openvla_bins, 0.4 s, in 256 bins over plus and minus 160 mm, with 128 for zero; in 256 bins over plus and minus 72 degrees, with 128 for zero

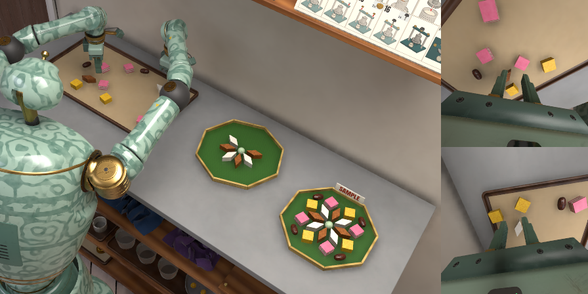R -169 -242 1928, -7 67 73, -50 61 -61, 31. L -443 -294 1947, -8 66 74, 11 75 -66, 31. Base. Camera 1377, 8 -66 -74

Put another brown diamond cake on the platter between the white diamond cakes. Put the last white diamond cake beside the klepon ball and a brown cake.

128 128 128 128 128 128 72 128 128 128 128 128 128 71 129 148 133
